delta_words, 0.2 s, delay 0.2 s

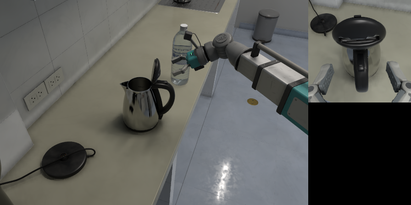R 68 528 798, -88 47 2, 2 0 100, 69. Camera 797, 0 66 75, 100 0 0

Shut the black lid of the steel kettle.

R left 19 away 1 close 52
